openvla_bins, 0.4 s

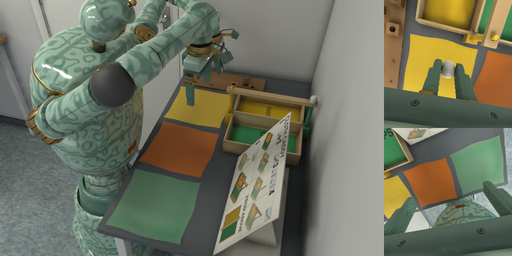R 20 -110 989, 0 75 66, -39 61 -69, 110. L 114 -242 1410, 23 77 60, -28 64 -71, 22. Base. Camera 971, 0 -75 -66

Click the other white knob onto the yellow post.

128 128 128 128 128 128 255 155 163 86 128 128 128 3 128 128 128
